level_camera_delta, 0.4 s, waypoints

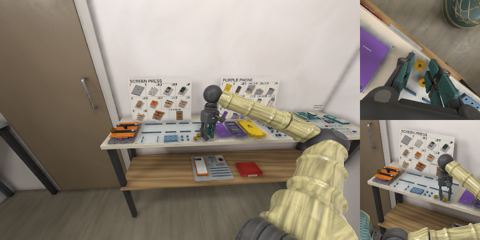R 153 394 556, 0 100 0, -91 0 -42, 33. Base. Head -35 28. Camera 432, 0 48 88, 100 0 0

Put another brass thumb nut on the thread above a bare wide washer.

R500514500 B500500500
